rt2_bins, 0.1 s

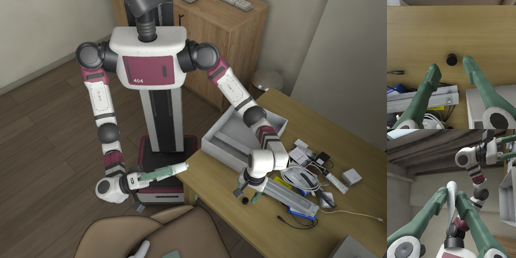R 495 84 242, -13 94 32, -47 22 -85, 14. L 496 352 63, 8 -4 -100, -50 -86 0, 40. Camera 910 155 983, -62 1 -79, 1 100 0

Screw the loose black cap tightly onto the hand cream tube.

0 128 128 128 128 128 128 232 128 128 126 128 128 128 152
